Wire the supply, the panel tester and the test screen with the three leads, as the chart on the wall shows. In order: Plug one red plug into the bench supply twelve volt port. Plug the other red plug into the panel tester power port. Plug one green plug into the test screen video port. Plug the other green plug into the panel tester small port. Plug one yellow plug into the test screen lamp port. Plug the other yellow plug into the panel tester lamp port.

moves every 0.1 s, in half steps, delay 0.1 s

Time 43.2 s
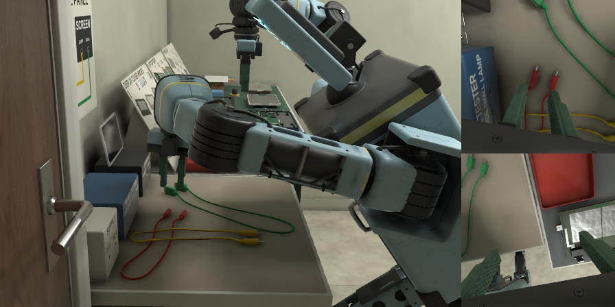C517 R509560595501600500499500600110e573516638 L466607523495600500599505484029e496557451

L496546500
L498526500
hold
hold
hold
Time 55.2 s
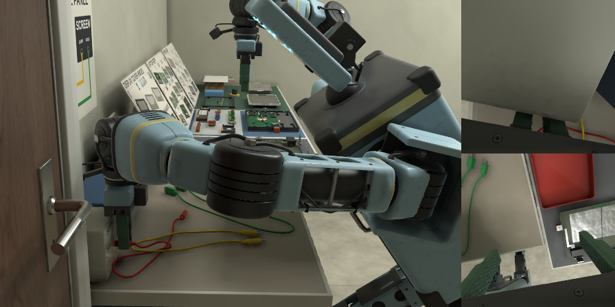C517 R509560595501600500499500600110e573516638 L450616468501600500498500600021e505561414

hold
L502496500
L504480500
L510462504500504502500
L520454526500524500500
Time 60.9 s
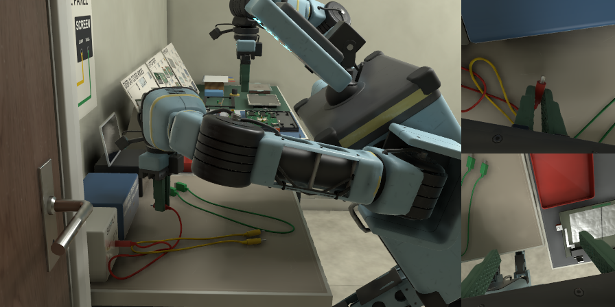C517 R509560595501600500499500600110e573516638 L463610500500600499526500596011e499556433

L464526479500454502500e498510498
L466526491500482502500
L478516500
L492506500500500500500
hold
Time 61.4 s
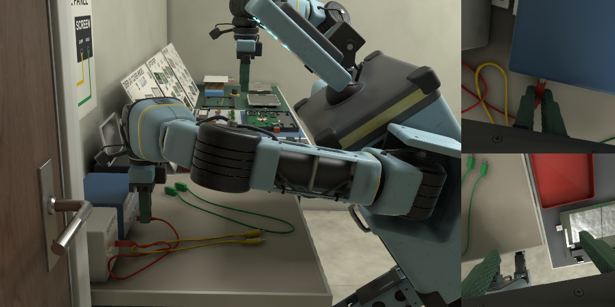C517 R509560595501600500499500600110e573516638 L456615497500600500498500600011e498559433

hold
hold
L498500496
L496500492
L494500490500498500500
L492500492
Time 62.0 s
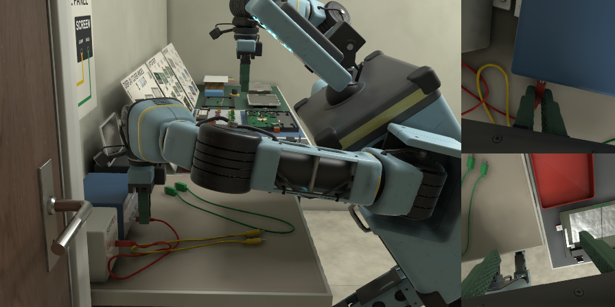C517 R509560595501600500499500600110e573516638 L455616496500600500498500600011e498559432

L490500496
L490500498
L490500500
L488500500
L490500500
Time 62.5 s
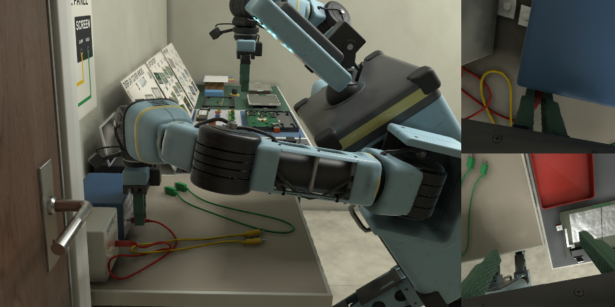C517 R509560595501600500499500600110e573516638 L453616495500600500497500600011e498560433

L490498500
L488498500
L486498500
L486498500
L484498500
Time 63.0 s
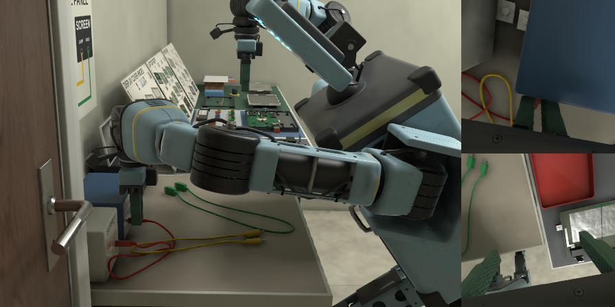C517 R510560595500600500498500600110e573516638 L452616495502600499497501600011e497560434

L482500500
L480500500
L484498500
L482498500
L478500500
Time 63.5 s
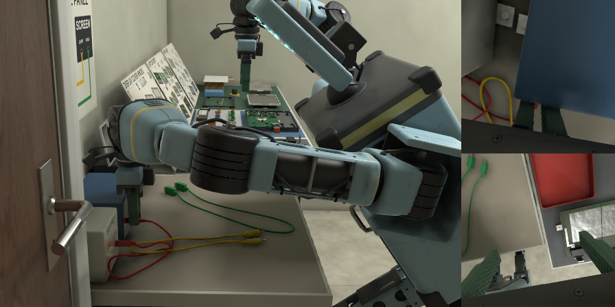C517 R510560595500600500499500600110e573516638 L450616495502600499498501600011e497561435

L476500500
L496502500500500502500
hold
hold
L496500500502500502500
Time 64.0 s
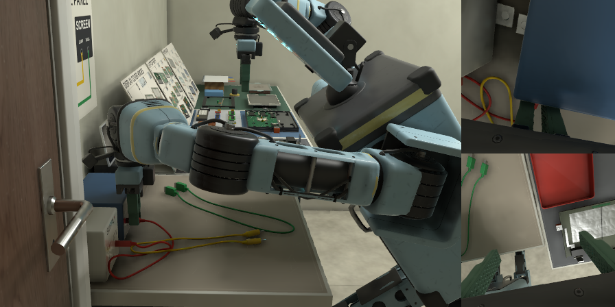C517 R509560595501600500499500600110e573516638 L450616495503600499498501600011e497561435

hold
hold
L498500500500498504500
L500500500
L502498500
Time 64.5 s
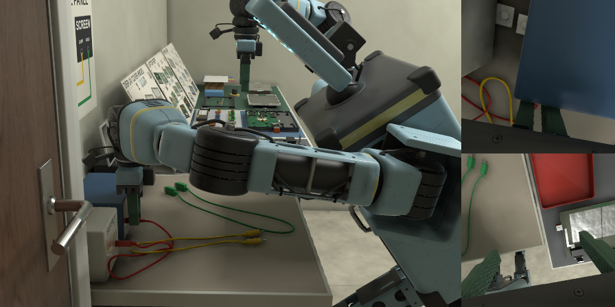C517 R509560595501600500499500600110e573516638 L450616495502600500498501600011e497561434

hold
hold
hold
L502498500500500500513
hold
hold
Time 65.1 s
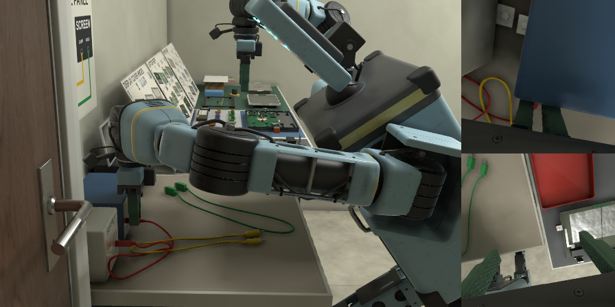C517 R509560595501600500499500600110e573516638 L450616495501600500497500600019e497561434

hold
L502492500
L506472500
L516454488
L531444471
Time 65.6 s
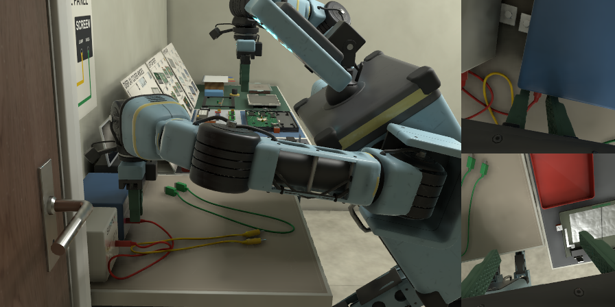C517 R509560595501600500499500600110e573516638 L452611494501600500497500600024e498559434

L547448445502500500503e529472432
L559460421e544476407
L566472407e552484401
L568476403500502498500
L568478403
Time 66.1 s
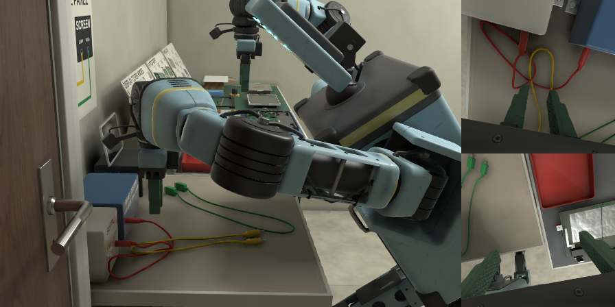C517 R509560595501600500499500600110e573516638 L466600476500600500497500600027e507553414

L568478403
L568478403500500498504
L568476403e583504421
L564476407500502500500
L559480415
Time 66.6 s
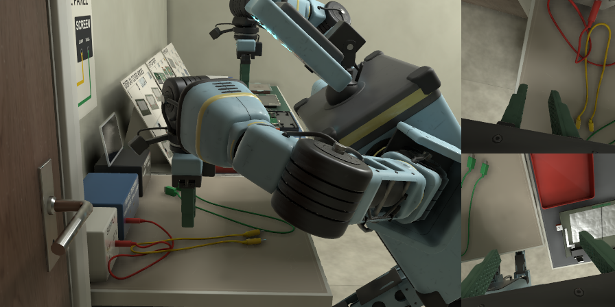C517 R509560595501600500499500600110e573516638 L484594450500600501498499600031e527554390

L551484429
L537488447
L521492468
L508496486
hold
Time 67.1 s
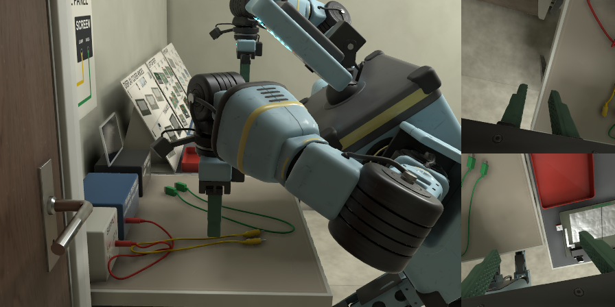C517 R509560595501600500499500600110e573516638 L494590435499600501499499600031e542558379

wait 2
R500500502
R500500504498502502500
R500502510494506502500
R498504516492510502500
R498504520490512504500
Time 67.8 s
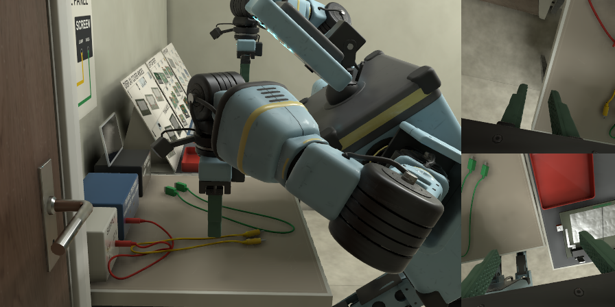C517 R509561596500600498500502600110e573518639 L494590435500600501499499600031e543558379

R498506522486514506500e520528524
R496510526484516506500e522534528
R496512528482518506500e519542532
R494516528478520504500e517550536
R492520528476520504500e515558538
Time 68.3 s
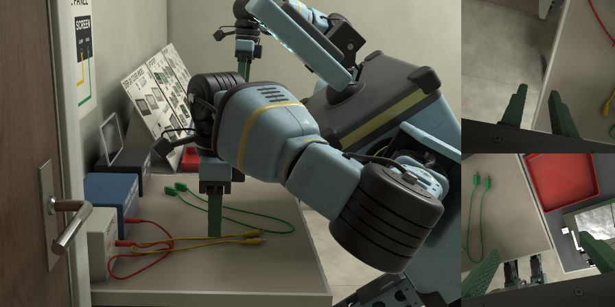C517 R508563602494599485514516598110e578526646 L494590435500600501499499600031e543559379

R490526526474520504500e511566538
R486530520472520504500e507572538
R484534512468518501500e499578536
R480536504468516499500e491582532
R474538494468514497500e482586528
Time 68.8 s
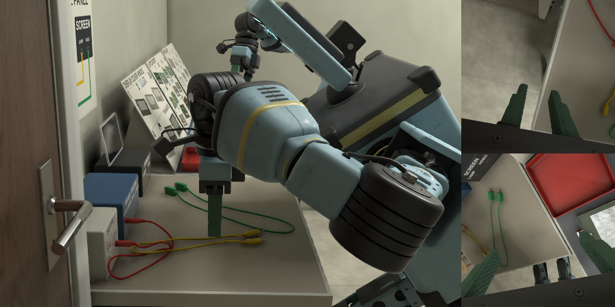C517 R505570608486591461531541586110e580545657 L494590435500600501499499600031e543558379

R470540481466512495500e472588524 L500500500
R467540469466510493500e462586517
R465540457470506491500e450582511
R463538443472502490500e440584503
R463534429474498488500e426576495 Le502498500
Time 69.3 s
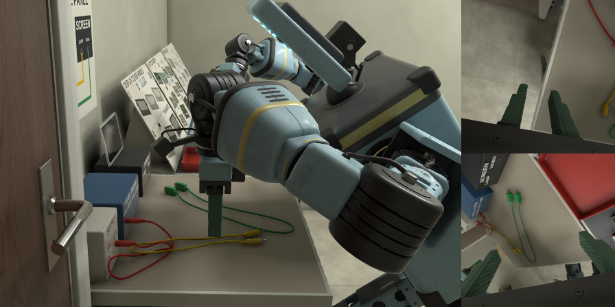C517 R497580602485576437542563566110e571568662 L494590435500600501499499600031e543559379

R465530421480494488500e420564487
R469528417488492486500e412548479
R473530420496492484500e416534475
R477528426504492484500e418518471
R483526434512492486500e425504469
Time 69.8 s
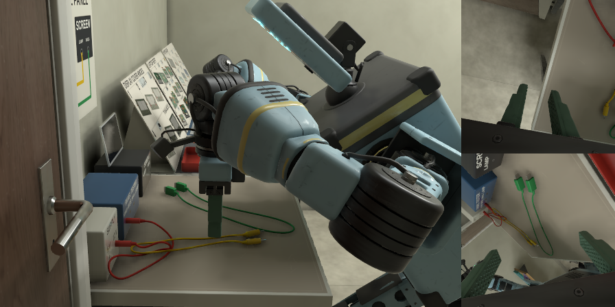C517 R488589582498567426548566558110e549584658 L494590435500600500499500600031e543558379

R487528442520494488500e429494467
R487528450526496490500e433484465
R487526458530498493500e435474463
R487524466532500495500e443468465
R486522474532500497500e449462463
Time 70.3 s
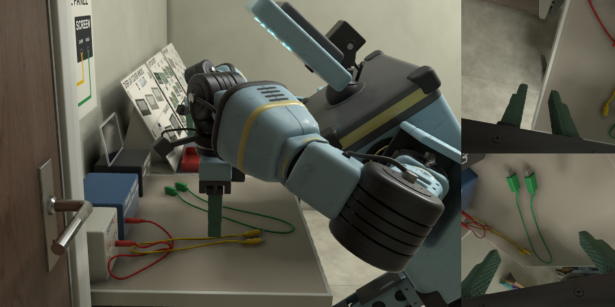C517 R484596567510579440551548572110e530582649 L494590435500600500499500600031e543558379

R486516478532502499500e455456463
R486514484534504501500e461456465
R486512490534504503500e465458465
R486508494532504505500e471458467
R486506500530506507500e477458470
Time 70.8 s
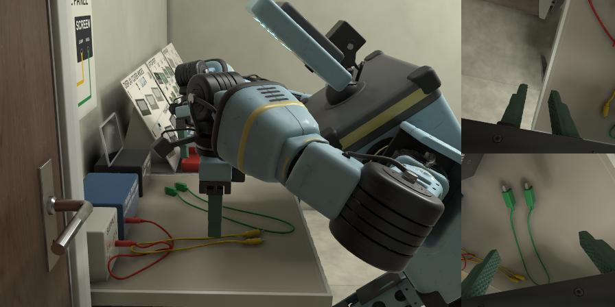C517 R480601561510594467553523582110e518571639 L494590435500600500499500600031e543558379

R486502502526506508500e482460476
R486500504524506506500e486462476
R488500506522506506500e488468478
R490496504518506506500e492470482
R492496506514504506500e494480486
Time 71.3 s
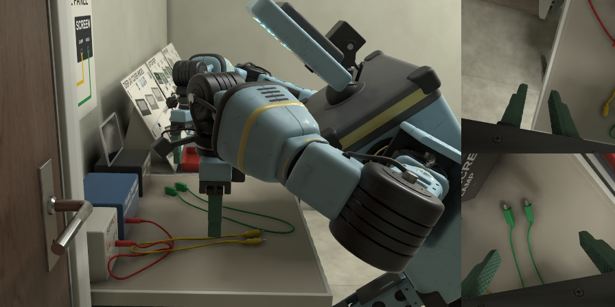C517 R476602562504599491557506582110e513560632 L494590435500600501499499600031e543558379

R492498506512502504500e496484490
R494500504508502502500e496486490
R498498500504502502500
hold
R500500500
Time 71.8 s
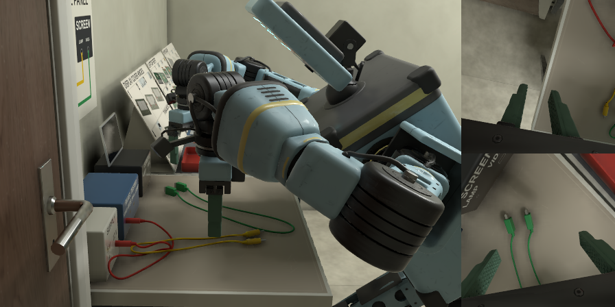C517 R475602563500600500559500581110e512556629 L494590435500600501499499600031e543558379

hold
hold
R496500500500500500492
R494502500500500500474
R490504500
R486504500500500500476
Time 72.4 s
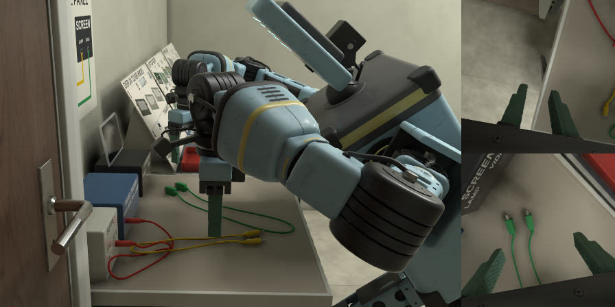C517 R474602563500600500559500581089e511556629 L494590435500600501499499600031e543558379

R482504500
R482504500500500500476
R482504500
R482504498500500500476
R484504500
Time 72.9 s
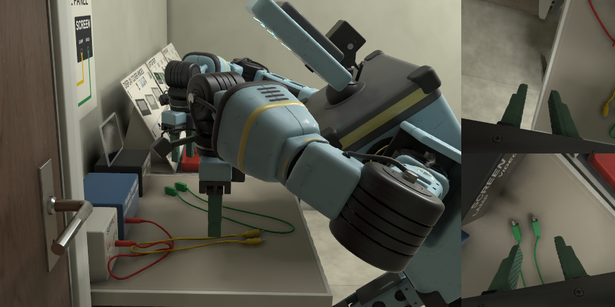C517 R470603563500600500559500581046e510557627 L494590435500600501499499600031e543558379

R484508500500500500478
R484524500
R486540500
R490546500
R496544500
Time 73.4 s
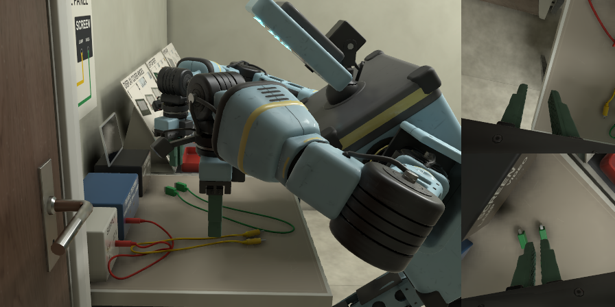C517 R465608563500600500559500581009e508560626 L494590435500600501499499600031e543558379

R500528500
hold
hold
hold
R502502498
R504504496
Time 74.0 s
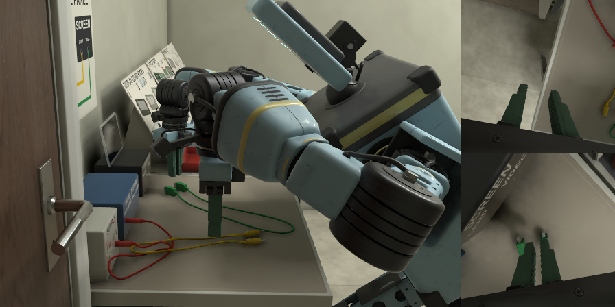C517 R465614563500600500559500581009e508563626 L494590435500600501499499600031e543558379

R508506496
R508506496
R508508496
R508508496
R508506496
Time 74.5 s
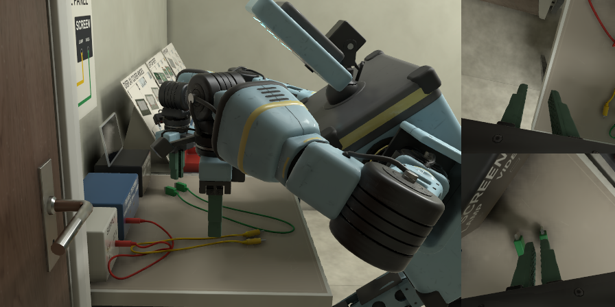C517 R467615562500600500559500581009e508563626 L494590435500600501499499600031e543558379

R508506498
R506508498
R504510498
R502512500
R500512500
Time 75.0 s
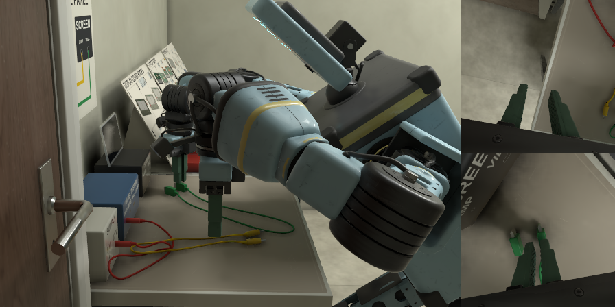C517 R469618561500600500559500581009e508564626 L494590435500600501499499600031e543558379

R500512500
R500510500
R500500500
hold
hold
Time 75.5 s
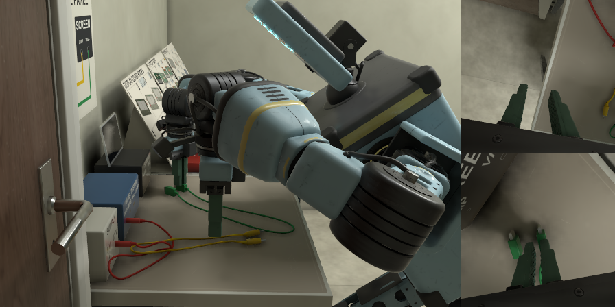C517 R469619561500600500559500581009e508565626 L494590435500600501499499600031e543558379

hold
hold
hold
R502502504
R506502508
R508502510
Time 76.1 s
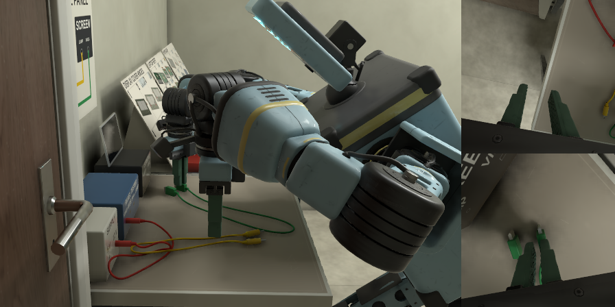C517 R469619561500600500559500581009e508565627 L494590435500600501499499600031e543558379

R508502512
R510504512
R510506512
R510506512
R508506512
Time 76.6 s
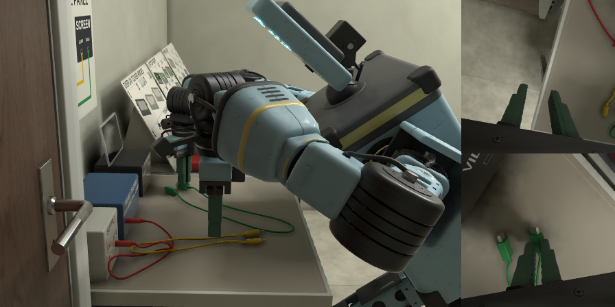C517 R471619564500600500559500581009e510565630 L494590435500600501499499600031e543558379

R508506512
R508508510
R506508508
R502506506
R500496502
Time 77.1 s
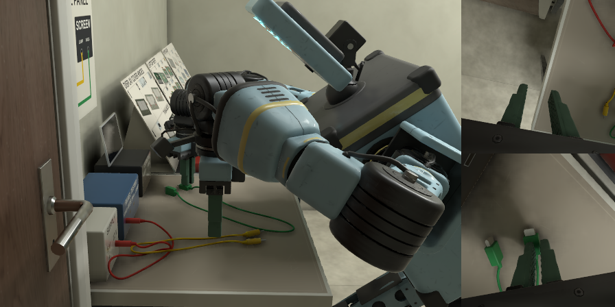C517 R473621567500600500559500581009e512567633 L494590435500600501499499600031e543558379

R498488498500500500527
R486484500
R476486502
R482492502
hold
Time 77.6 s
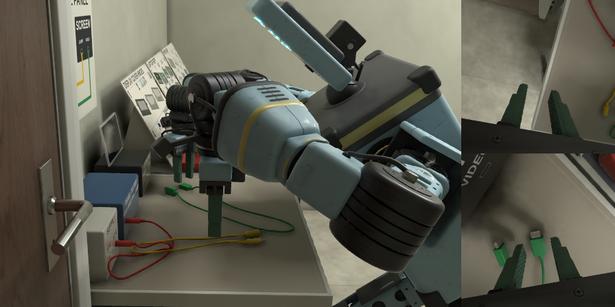C517 R470618567500600500559500581036e512566632 L494590435500600501499499600031e543558379

hold
hold
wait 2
R504504496500502500500
R508506494
R508506494500502500500
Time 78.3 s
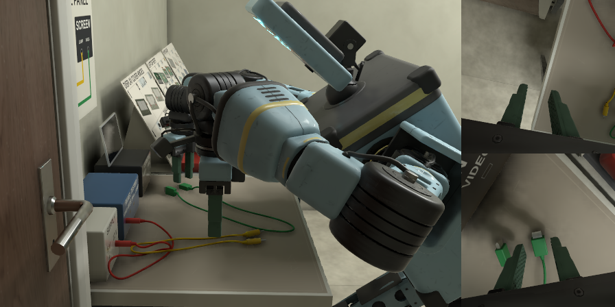C517 R470619567500600500560500580036e511566631 L494590435500600501499499600031e543558379

R508506494
R508506494500504502500
R508506494
R504508496
R500512498
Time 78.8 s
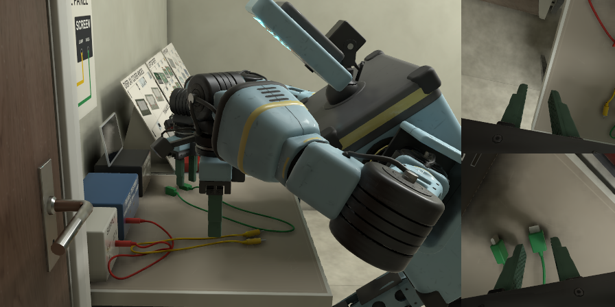C517 R472620565499600500561500579036e511566631 L494590435500600501499499600031e543558379

R500512500
R500510500
R500508500
hold
hold
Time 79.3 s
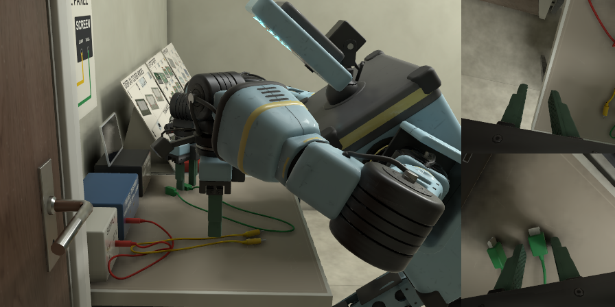C517 R472623565499600500561500579036e511568631 L494590435500600501499499600031e543558379

R500500502500500500484
hold
R500500500
R500500498500500500497
hold
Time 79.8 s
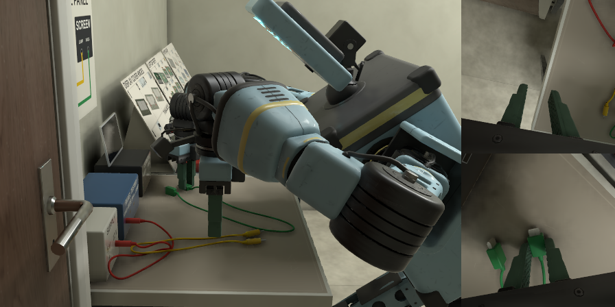C517 R472623565499600500561500579021e511568632 L494590435500600501499499600031e543558379

hold
R500500502500500500496
R500502502500500500509
R500504500
R500508500
R500510500
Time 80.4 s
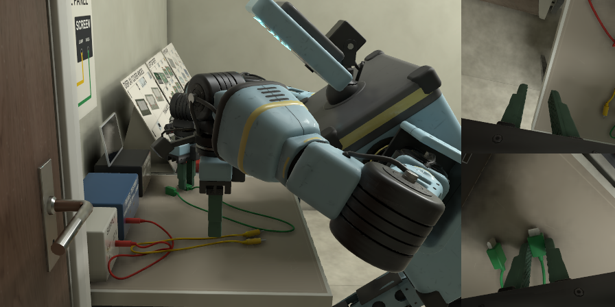C517 R472623565499600500562500579021e511568631 L494590435500600501499499600031e543558379

R500510500500500498490
R500510500
hold
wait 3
R500488500e500488498
R496464502498498500500e502478498
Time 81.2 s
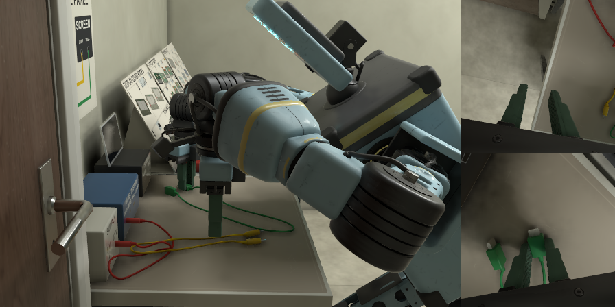C517 R472623565499600500562500579020e511568631 L494590435500600501499499600031e543558379

R488438508500484500500
R480432516500466500500
R470454523500446500500
R463484529502434500500
R454506527502432502500
